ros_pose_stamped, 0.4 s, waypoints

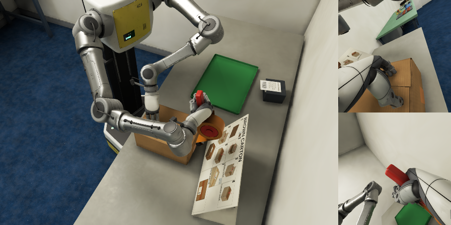R 639 -117 1190, -77 63 -7, 59 76 27, 0, tips 23 67 116, 21 43 72, 5 40 72, -11 37 67. L 448 -216 930, 1 0 -100, -78 63 -1, 70, tips 12 -8 134, 25 -94 135, 6 -94 135, -11 -94 131. Base. Camera 1049 -687 1992, -42 42 -80, 72 70 -1
right_pose: {position: {x: 0.6394, y: -0.1172, z: 1.1899}, orientation: {x: -0.148, y: -0.718, z: -0.313, w: 0.604}}
right_gripper: {position: 0.0000}
right_thumb: {thumb_x: 0.0229, thumb_y: 0.0672, thumb_z: 0.1162}
right_index: {index_x: 0.0211, index_y: 0.0428, index_z: 0.0722}
right_middle: {middle_x: 0.0048, middle_y: 0.0405, middle_z: 0.0717}
right_ring: {ring_x: -0.0110, ring_y: 0.0373, ring_z: 0.0667}
left_pose: {position: {x: 0.4484, y: -0.2165, z: 0.9298}, orientation: {x: -0.429, y: 0.903, z: -0.002, w: 0.003}}
left_gripper: {position: 0.0699}
left_thumb: {thumb_x: 0.0116, thumb_y: -0.0081, thumb_z: 0.1340}
left_index: {index_x: 0.0247, index_y: -0.0939, index_z: 0.1352}
left_middle: {middle_x: 0.0065, middle_y: -0.0944, middle_z: 0.1351}
left_ring: {ring_x: -0.0114, ring_y: -0.0938, ring_z: 0.1313}
base: {forward: 0.0000, left: 0.0000, turn_left: 0.000}

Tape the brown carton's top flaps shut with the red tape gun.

right_pose: {position: {x: 0.6566, y: -0.0714, z: 1.1234}, orientation: {x: -0.184, y: -0.671, z: -0.340, w: 0.633}}
right_thumb: {thumb_x: 0.0287, thumb_y: 0.0909, thumb_z: 0.0950}
right_index: {index_x: 0.0193, index_y: 0.0436, index_z: 0.0645}
right_middle: {middle_x: 0.0046, middle_y: 0.0429, middle_z: 0.0673}
right_ring: {ring_x: -0.0120, ring_y: 0.0395, ring_z: 0.0616}
left_pose: {position: {x: 0.4486, y: -0.2142, z: 0.9198}, orientation: {x: -0.429, y: 0.903, z: 0.001, w: 0.000}}
left_gripper: {position: 0.0720}
left_thumb: {thumb_x: 0.0115, thumb_y: -0.0079, thumb_z: 0.1336}
left_index: {index_x: 0.0247, index_y: -0.0934, index_z: 0.1352}
left_middle: {middle_x: 0.0065, middle_y: -0.0994, middle_z: 0.1369}
left_ring: {ring_x: -0.0114, ring_y: -0.0944, ring_z: 0.1313}
base: {forward: 0.0000, left: -0.0001, turn_left: 0.000}
